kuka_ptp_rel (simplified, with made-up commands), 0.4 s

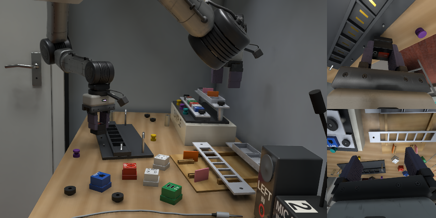R joints 48 9 -60 83 45 -102 58, 518 0 247, 0 0 -100, 0 -100 0, 94. L joints -5 40 -64 125 12 -86 7, 145 152 80, -1 0 -100, -88 -47 1, 34. Torso joints 553. Camera -14 -864 362, 35 91 -21, 94 -34 6

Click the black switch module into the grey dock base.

L: PTP_REL {A1 -8.69, A2 0.27, A3 13.96, A4 0.77, A5 0.96, A6 1.28, A7 24.51}
L: GRIP(1.2)
